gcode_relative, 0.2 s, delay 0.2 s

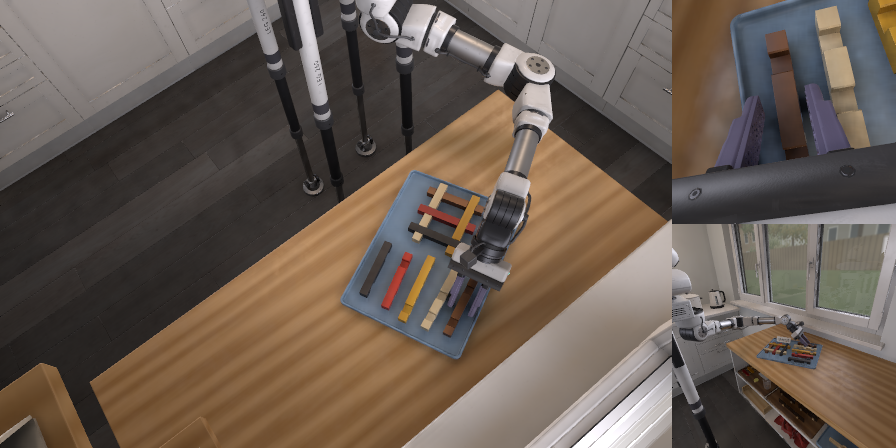R 830 -296 27, 27 -65 -71, -93 -38 0, 35. Base. Camera 1024 -605 1092, -43 19 -88, 60 79 -13

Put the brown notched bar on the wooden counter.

G91 G1 X0.0 Y0.0 Z0.0 A0.0 B0.0 C0.0 S12.1
